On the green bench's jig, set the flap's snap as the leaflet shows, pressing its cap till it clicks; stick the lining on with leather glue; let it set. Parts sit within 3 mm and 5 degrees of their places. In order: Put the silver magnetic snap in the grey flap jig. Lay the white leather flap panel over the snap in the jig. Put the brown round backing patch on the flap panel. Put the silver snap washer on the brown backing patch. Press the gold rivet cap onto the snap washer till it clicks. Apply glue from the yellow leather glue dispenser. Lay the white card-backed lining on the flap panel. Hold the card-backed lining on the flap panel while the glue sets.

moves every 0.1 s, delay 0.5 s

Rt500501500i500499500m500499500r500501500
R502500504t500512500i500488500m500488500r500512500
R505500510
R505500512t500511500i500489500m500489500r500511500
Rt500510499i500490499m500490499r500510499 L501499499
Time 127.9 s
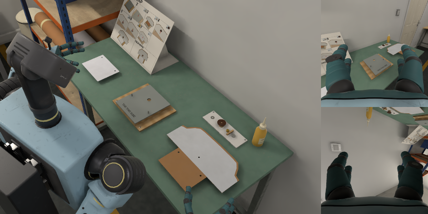C547 R532724369543507590411520541111t519434631i519566631m481566631r481434631e433725329 L413715529600507499499504400112t519566631i519434631m481434631r481566631e348738458

R502500504t500511500i500490500m500490500r500510500
Rt500511500i500489500m500489500r500511500
Rt500512500i500489500m500489500r500511500
Rt500512500i500489500m500489500r500511500
Rt500512500i500489500m500489500r500511500
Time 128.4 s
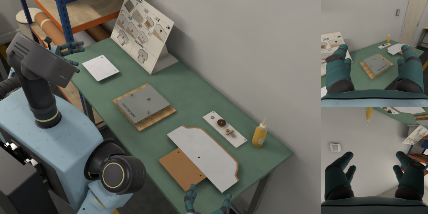C547 R533725372543507590411520541088t519448631i519553632m481553632r481447632e434725329 L413715529600507499499504400112t519566631i519434631m481434631r481566631e348738459

Rt500512500i500489500m500489500r500511500
Rt500512500i500488500m500488500r500512500 B503503497
Rt500512500i500488500m500488500r500512500 B510510490
Rt500512500i500487500m500487500r500513500 B520519481
Rt500506500i500487500m500487500r500513500 B530527473
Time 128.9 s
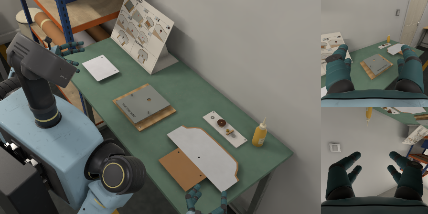C547 R533724373543507590411520541055t519466631i519537631m481537631r481463631e434725329 L413715529600507499499504400112t519566631i519434631m481434631r481566631e348738458

Rt500505500i500494500m500494500r500506500 B537534466
Rt500501499i500496499m500496499r500504499 B543539461
Rt500508497i500490496m500490496r500510496 B546542458
Rt500502499i500496499m500496499r500504499 B547543456
Rt500506498i500490497m500490497r500510497 B546541457
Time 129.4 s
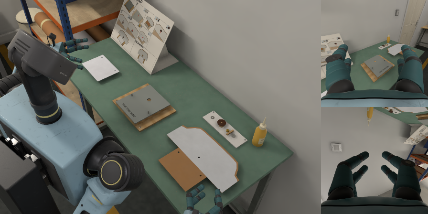C547 R532725376548506588413520546021t519483631i519520632m481520632r481480632e430725339 L419714538600507494494504400112t519566631i519434631m481434631r481566631e351738473

Rt500497502i500502502m500502502r500498502 B543538461
B537534466
Ri500505502m500505502r500495502 B529528472
B521520480
B511511489
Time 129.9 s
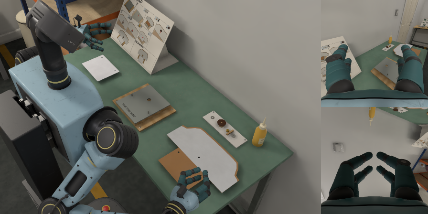C547 R527724392561507579421520559007t519488630i519512630m481512630r481488630e421725370 L441715570597507478478504403112t519566631i519434631m481434631r481566631e364738514

hold
hold
hold
hold
hold
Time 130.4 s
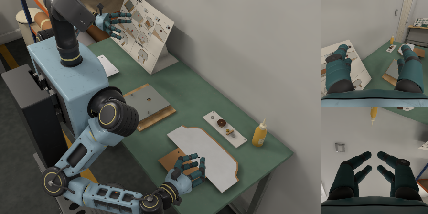C547 R527724402568507573427520565012t519486631i519514631m481514631r481486631e419725389 L457716587595507469469503405112t519566631i519434631m481434631r481566631e374738538

hold
hold
hold
hold
R503498501503500499500
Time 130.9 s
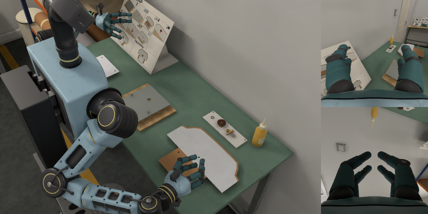C547 R526724401568507573427520566012t519486631i519515631m481515631r481485631e418725389 L457715586595507469469504405112t519566631i519434631m481434631r481566631e374738538

R509492505509500498500e506506499
R518484511519500497500e513512498
R529474515531500496500e522518497
R540466519544499497500e532525498
R550461521556497500500e543530499
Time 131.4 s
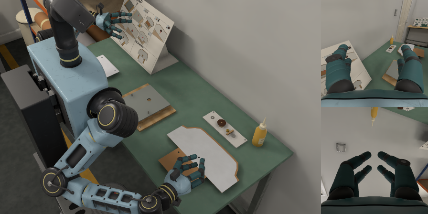C547 R526724401568506573427520566012t519486631i519515631m481515631r481485631e419726389 L457715586595507469469504405112t519566631i519434631m481434631r481566631e374738538

R560460523565493505500e553534501
R570465528571488514500e564534503
R579476539573481524500e573531506
R587489560571473535500e582526508
R589504588564464546500e588518510
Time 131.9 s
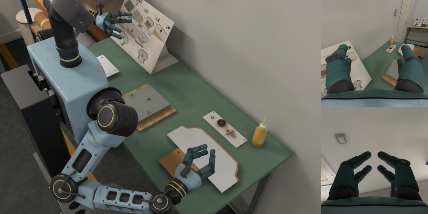C547 R538713407566471569427494568013t519486631i519515631m481515631r481485631e428733387 L457715586595507469469504405112t519566631i519434631m481434631r481566631e374737538

R582518619553456555500e593508512
R565532646538449562500e595496511
R540546661522445566500e594484509
R512561659506445568500e591473506
R488575637491449567500e585462502
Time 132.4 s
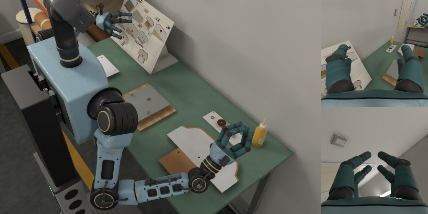C547 R570703423568436537430429505013t519486631i519515631m481515631r481485631e458745389 L457715586595507470469504405112t519566631i519434631m481434631r481566631e374738538

R473586602480455565500e578454498
R467590560473462562500e570447493
R470586519470471559500e561444490
R477575484469479555500e551443488
R485560459471487550500e540446487
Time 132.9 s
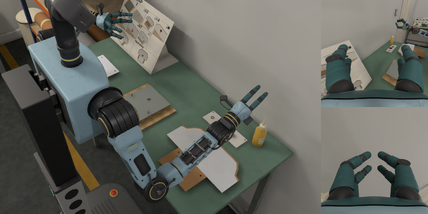C547 R589721484569481570522414455013t519486631i519515631m481515631r481485631e495740393 L457715586595507470469503405112t519566631i519434631m481434631r481566631e374738537

R491543446474493544500e530452488
R496528442479498538500e522459488
R499516446484501531500e515466489
R500507455488502524500e510474492
R501502466492502517500e507482495
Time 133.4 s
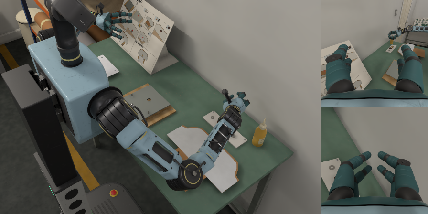C547 R577756496524548584589454501013t519486631i519515631m481515631r481485631e517721389 L457715586595507470469504405112t519566631i519434631m481434631r481566631e374738537

R500500479495502511500
hold
hold
hold
hold
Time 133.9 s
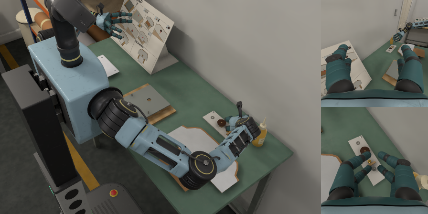C547 R576764476499569572600495506013t519486631i519515631m481515631r481485631e523707384 L457715586595507469469504405112t519566631i519434631m481434631r481566631e374738537

hold
hold
hold
R499499499
hold
hold
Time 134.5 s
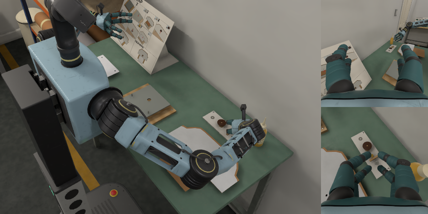C547 R576764473496571571600500505013t519486631i519515631m481515631r481485631e524706383 L457715586595507469469504405112t519566631i519434631m481434631r481566631e374738537

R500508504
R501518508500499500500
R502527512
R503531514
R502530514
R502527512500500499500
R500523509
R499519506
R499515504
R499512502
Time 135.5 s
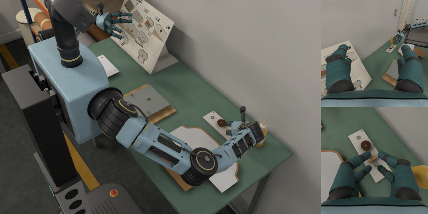C547 R577772477495571571600501506013t519486631i519515631m481515631r481485631e524712391 L457715586595507470469504405112t519566631i519434631m481434631r481566631e374738537

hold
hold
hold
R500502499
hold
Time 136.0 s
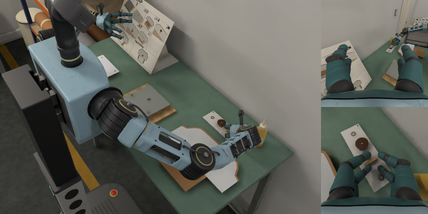C547 R577781481495571571600500506013t519486631i519515631m481515631r481485631e523715397 L457715586595507469469504405112t519566631i519434631m481434631r481566631e374738537

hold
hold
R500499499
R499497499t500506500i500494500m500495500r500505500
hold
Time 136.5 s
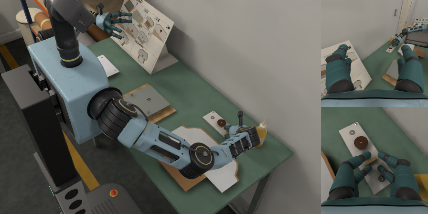C547 R577782481496571571600500506013t519486631i519515631m481515631r481485631e523716398 L457715586595507469469504405112t519566631i519434631m481434631r481566631e374738537

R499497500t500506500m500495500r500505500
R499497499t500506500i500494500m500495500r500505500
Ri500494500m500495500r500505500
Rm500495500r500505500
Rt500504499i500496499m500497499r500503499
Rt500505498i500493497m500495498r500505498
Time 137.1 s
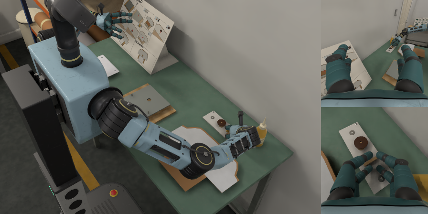C547 R577781481496571571600500506002t519491632i519510631m481511631r481489631e523716397 L457715586595507469469504405112t519566631i519434631m481434631r481566631e374738538

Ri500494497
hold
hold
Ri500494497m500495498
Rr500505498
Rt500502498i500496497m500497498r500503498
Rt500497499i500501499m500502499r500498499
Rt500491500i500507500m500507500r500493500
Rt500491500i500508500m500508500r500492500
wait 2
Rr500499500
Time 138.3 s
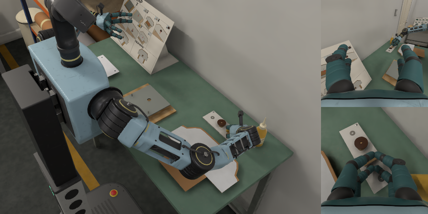C547 R577781481496571571600500506000t519494631i519507631m481506631r481493631e523715397 L457715586595507469469504405112t519566631i519434631m481434631r481566631e374738537

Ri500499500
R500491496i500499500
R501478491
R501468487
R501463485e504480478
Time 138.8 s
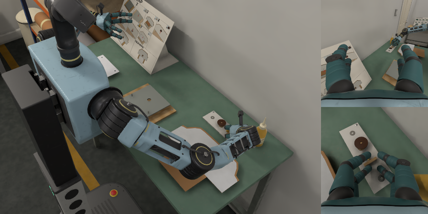C547 R577781481496571571600500506014t519485631i519515631m481514631r481485631e523715397 L457715586595507469469504405112t519566631i519434631m481434631r481566631e374738537

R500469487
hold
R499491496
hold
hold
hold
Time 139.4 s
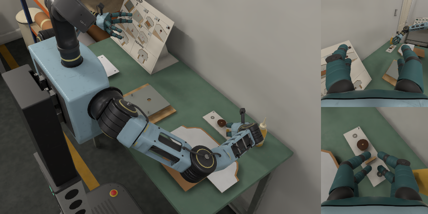C547 R578772477496571571600499506013t519485631i519514631m481515631r481485631e524710389 L457715586595507469469504405112t519566631i519434631m481434631r481566631e374738537

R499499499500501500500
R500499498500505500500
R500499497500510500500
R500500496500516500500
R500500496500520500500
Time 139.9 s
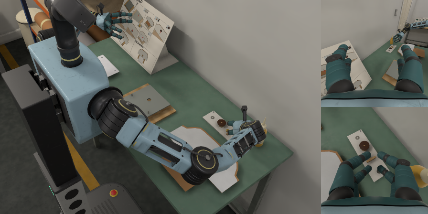C547 R578768476496571571600500506013t519485631i519514631m481515631r481485631e524709388 L457715586595507469469504405112t519566631i519434631m481434631r481566631e374738537

R499500495500522500500
R499499496500523500500
R499499496501524500500
R499498496501524500500
R499498496501524500500
R499498496501524500500
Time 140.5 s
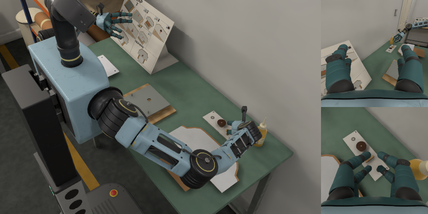C547 R579769475508571570599500488013t519485631i519514631m481515631r481485631e523706382 L457715586595507469469504405112t519566631i519434631m481434631r481566631e374738537

R499499496501524500500
R500499497501525500500
R500498497501525500500
R501498497501524499500
R501498496501521499500i500501500e498509504
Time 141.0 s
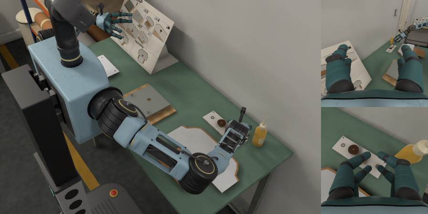C547 R579769473530571563590500457013t519485631i519514631m481515631r481486631e522703378 L457715586595507469469504405112t519566631i519434631m481434631r481566631e374738537

R501498497500518499500
hold
R500499498500506500500
hold
R499500499
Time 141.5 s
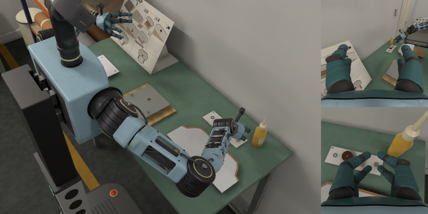C547 R580768471549571551571500430013t519485631i519514631m481515631r481486631e520707378 L457715586595507469469504405112t519566631i519434631m481434631r481566631e374738537

hold
hold
hold
R503510502
R506520505
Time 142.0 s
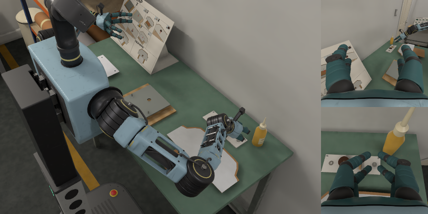C547 R580768471555571544562500422014t519485631i519515631m481515631r481486631e520708379 L457715586595507469469504405112t519566631i519434631m481434631r481566631e374738537

R508527507
R508528507
R507525506
R505521504
R502516503500500499500
R501512501
R500508500
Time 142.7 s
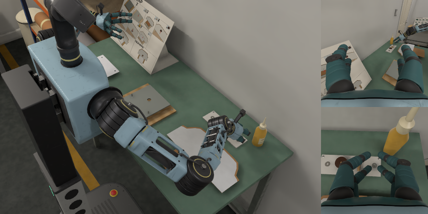C547 R582774472555571544562500422014t519485631i519515631m481515631r481486631e520712383 L457715586595507469469504405112t519566631i519434631m481434631r481566631e374738537

hold
hold
hold
hold
R500500499m500500501
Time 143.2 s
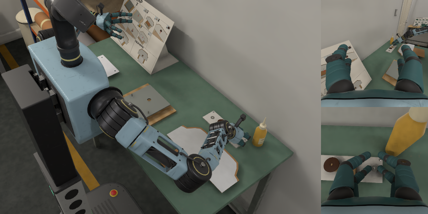C547 R584782474555571544562500422014t519485631i519515631m481515631r481486631e519716387 L457715586595507469469504405112t519566631i519434631m481434631r481566631e374737537

R500498499t500505500i500495500m500501501r500504501
Rm500501500
R500498499t500505500i500495500m500501500r500502500
Rt500505500i500495500r500499500
R499498499t500505500i500495500
Rt500505500i500495500
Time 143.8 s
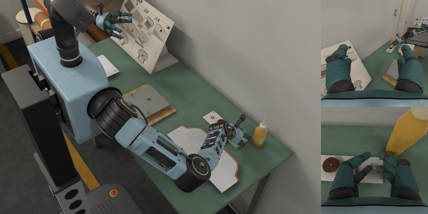C547 R584782474556571544562500422012t519486631i519514631m481515631r481486631e519716387 L457715586595507469469504405112t519566631i519434631m481434631r481566631e374738537

R499499499t500502499i500497499m500496499r500505499
Rt500505497i500492496m500490497r500511496
Rt500504498i500493497m500491498r500510497
Rt500503499i500495498m500495499r500505499
Rr500503499
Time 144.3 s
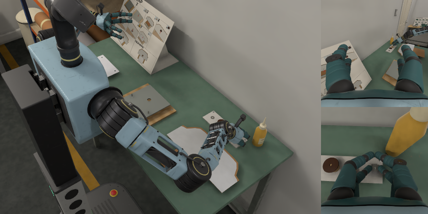C547 R584781474556571544562500422000t519493631i519507631m481516631r481486632e520716386 L457715586595507469469504405112t519566631i519434631m481434631r481566631e374738537

Rm500498499
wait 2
R499490499
R498480500
R494465502500499500500i500496498e506484491
R487459506500496500500e507481490
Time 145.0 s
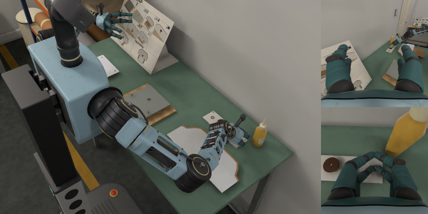C547 R584781474556571544562500422000t519494631i519507631m481511630r481493630e520716386 L457715586595507469469504405112t519566631i519434631m481434631r481566631e374738537

R471465514500492500500
R454479522500487500500t500502499
R441490528500483500500
R436496531500482501500i500496498
R434498532500481501500
R433499533500481501500e500507510
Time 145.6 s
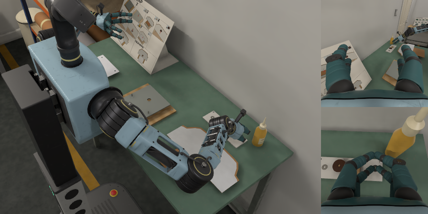C547 R582771475555570545564500423000t519494631i519507631m481511630r481493630e521711383 L457715586595507469469504405112t519566631i519434631m481434631r481566631e374738537

R433500532500481500500e500509513
R434499532500481500500e500510516
R434499532500481500500e500512518
R434499532500481501500e500513521
R434499532501481501500e499514524
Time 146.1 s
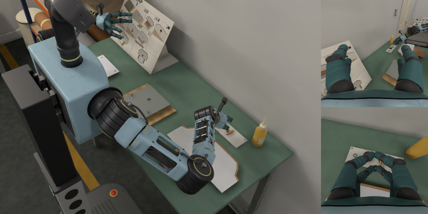C547 R559767488543571556579500439000t519494631i519507631m481511630r481493630e520713384 L457715586595507469469504405112t519566631i519434631m481434631r481566631e374738538

R434499532501481501500e499514527
R434500532500480500500
R435499532500480500500i500497498
R435499532500481500500
R434499532500481501500e494512539
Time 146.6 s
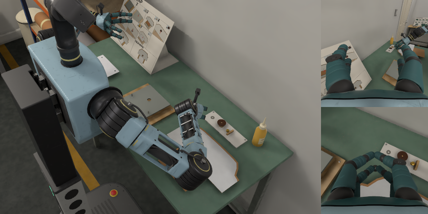C547 R533767502528571565592499461000t519494631i519507631m481511630r481493630e520718391 L457715586595507469469504405112t519566631i519434631m481434631r481566631e374738537

R435499531500481501500e494510541
R437500530501482501500e492508541
R449506524501485500500
R462512517501489500500
R478512509
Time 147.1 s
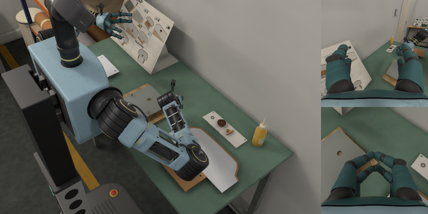C547 R507767516510571570599499486000t519494631i519507630m481511630r481493630e519724405 L457715586595507469469504405112t519566631i519434631m481434631r481566631e374738538

hold
hold
hold
hold
hold
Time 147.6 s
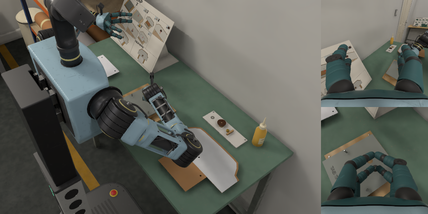C547 R486770527495571570600500507000t519494631i519507630m481511630r481493630e516727417 L457715586595507469469504405112t519566631i519434631m481434631r481566631e374738537

hold
hold
R501499498
hold
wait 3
R499500501
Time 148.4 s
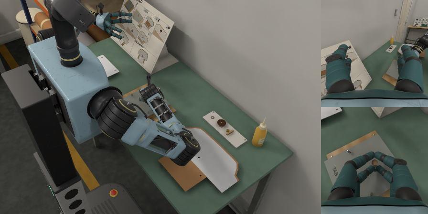C547 R484771528494571571600500509000t519494631i519507630m481511630r481493630e515727418 L457715586595507469469504405112t519566631i519434631m481434631r481566631e374738537

R499501503i500496499
R498502505
R498502506
R499502506
R499502506
R498502506
R498503505
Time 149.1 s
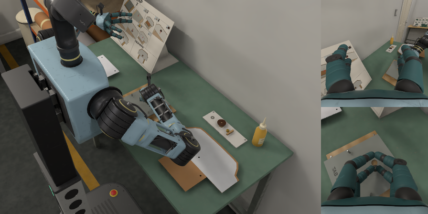C547 R484771529494571571600500509000t519494631i519507630m481511630r481493630e515728419 L457715586595507469469504405112t519566631i519434631m481434631r481566631e374738537

R499504504
R499505502
R499506501
R499507500
R500507499
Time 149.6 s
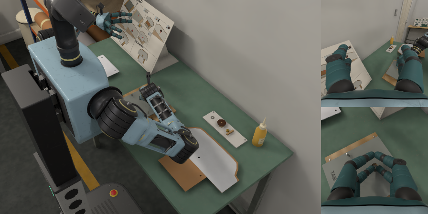C547 R484772532494571571600500509000t519494631i519507631m481511630r481493630e514728421 L457715586595507469469504405112t519566631i519434631m481434631r481566631e374738537

R500507499
hold
R500503498
R500499499
hold
